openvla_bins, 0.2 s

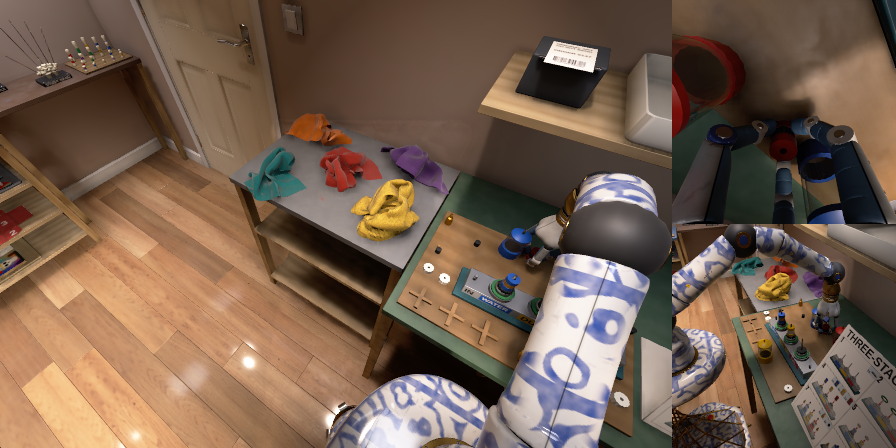R 532 87 774, 0 62 78, -98 -15 12, 21, tips 0 -18 145, 15 8 146, -17 9 145. Base. Camera 682, 0 -63 -78

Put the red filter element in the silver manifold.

128 128 128 128 128 128 10 128 126 129 131 130 130 125 130 130 128 128 128
